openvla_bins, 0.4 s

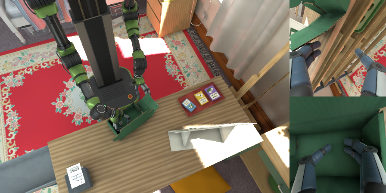R -128 191 1355, 36 66 66, -78 60 -17, 31, tips 0 -25 146, 12 23 147, -12 24 146. L -10 -1 1472, 28 93 23, -59 -2 80, 84, tips 0 52 146, 12 -49 146, -12 -50 146. Base. Camera 2198, 1 -42 -91

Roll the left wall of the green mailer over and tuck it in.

128 128 128 128 128 128 69 128 128 128 128 128 128 128 128 128 119 130 91 153 142 144 173 128 128 128 128 127 128 128 128 128 128 128 128
